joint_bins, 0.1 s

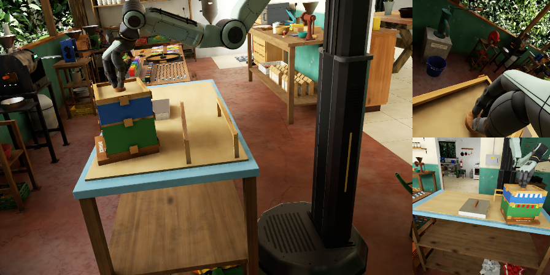R joints -19 37 76 -32 -92 54, 756 125 1122, 1 1 -100, 74 -68 0, 4, tips 20 45 148, 30 67 150, 8 69 149, -14 48 80. Torso joints 837. Base. Camera 460 1326 1403, 0 -91 -40, -100 4 -8

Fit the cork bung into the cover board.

128 128 131 128 126 127 27 128 128 128 128 129 128 128 128 128 128 128 128 128 128 128 128
